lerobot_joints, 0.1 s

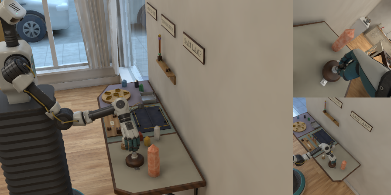R joints 31 10 72 -26 -91 69, 533 -414 90, -1 0 -100, 23 -97 -1, 14, tips 16 34 123, 21 62 126, 4 63 125, -12 56 122, -28 58 110. Torso joints 445. Base. Camera 347 -1784 1049, 17 88 -44, 98 -21 -4
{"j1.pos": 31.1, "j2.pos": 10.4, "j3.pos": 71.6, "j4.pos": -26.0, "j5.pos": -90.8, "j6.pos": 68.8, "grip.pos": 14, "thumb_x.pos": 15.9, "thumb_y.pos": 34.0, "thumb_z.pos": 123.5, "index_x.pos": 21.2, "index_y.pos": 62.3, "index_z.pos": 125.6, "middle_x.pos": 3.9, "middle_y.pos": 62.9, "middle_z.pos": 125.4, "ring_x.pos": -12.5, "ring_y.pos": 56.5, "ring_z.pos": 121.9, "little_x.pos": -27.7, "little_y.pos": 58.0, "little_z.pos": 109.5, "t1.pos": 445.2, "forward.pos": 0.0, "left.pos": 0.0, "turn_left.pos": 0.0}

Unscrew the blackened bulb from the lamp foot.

{"j1.pos": 23.5, "j2.pos": 15.8, "j3.pos": 84.2, "j4.pos": -10.9, "j5.pos": -81.7, "j6.pos": 44.7, "grip.pos": 0, "thumb_x.pos": 15.9, "thumb_y.pos": 48.0, "thumb_z.pos": 118.5, "index_x.pos": 20.2, "index_y.pos": 51.2, "index_z.pos": 121.6, "middle_x.pos": 4.3, "middle_y.pos": 57.0, "middle_z.pos": 123.5, "ring_x.pos": -12.5, "ring_y.pos": 57.1, "ring_z.pos": 122.0, "little_x.pos": -27.6, "little_y.pos": 57.9, "little_z.pos": 109.5, "t1.pos": 445.2, "forward.pos": 0.0, "left.pos": 0.1, "turn_left.pos": 0.0}
